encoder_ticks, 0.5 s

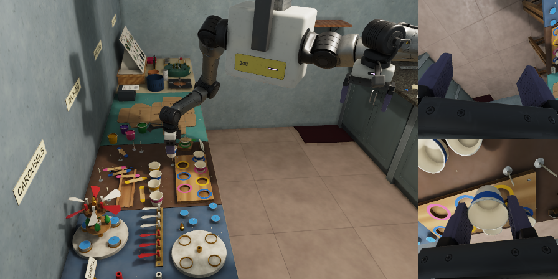R joints -31 15 10 120 18 -90 61, 206 -352 132, 0 0 -100, -88 -47 0, 52. L joints 147 78 -127 122 109 -100 42, 368 402 627, 0 0 -100, 0 -100 0, 94. Torso joints 597. Base. Camera 1298 408 1000, -76 -39 -53, -47 88 3
1693,2217,2164,3417,2250,1019,2744,52,3718,2931,601,3437,3289,909,2531,94,597,0,0,2048

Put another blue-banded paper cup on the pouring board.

1767,2157,2018,3320,2135,1065,2748,51,3717,2931,600,3437,3290,910,2531,94,597,0,0,2048
